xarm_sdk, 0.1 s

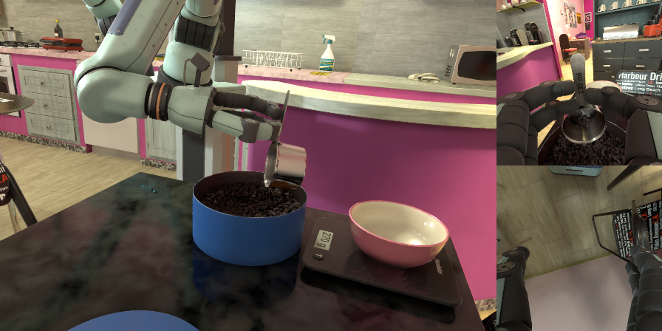R 659 62 977, 0 0 -100, 0 100 0, 152, tips 0 -92 177, 15 90 178, -15 90 178. L 315 737 951, -67 73 -15, 74 67 -4, 8, tips 0 18 160, 15 -14 160, -15 -12 160. Camera 760 1061 1074, -71 -62 -33, -67 74 6
right.set_servo_cartesian([659.1, 62.1, 977.3, -180.0, 0.1, 180.0])
right.set_gripper_position(850)
right.move_thumb(0.0, -91.8, 176.7)
right.move_index(15.2, 90.2, 178.2)
right.move_middle(-15.2, 90.2, 178.2)
left.set_servo_cartesian([315.5, 736.6, 951.0, -163.2, -81.1, 115.5])
left.set_gripper_position(46)
left.move_thumb(0.0, 17.8, 159.8)
left.move_index(15.2, -13.7, 159.9)
left.move_middle(-15.2, -12.2, 160.2)

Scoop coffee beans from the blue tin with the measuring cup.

right.set_servo_cartesian([658.8, 62.2, 977.2, -180.0, 0.1, 180.0])
right.move_index(15.2, 90.1, 178.2)
right.move_middle(-15.2, 90.1, 178.2)
left.set_servo_cartesian([314.7, 732.6, 949.6, -174.2, -83.6, 128.4])
left.set_gripper_position(0)
left.move_thumb(0.0, 14.4, 158.0)
left.move_index(15.2, -11.7, 158.7)
left.move_middle(-15.2, -9.7, 159.1)
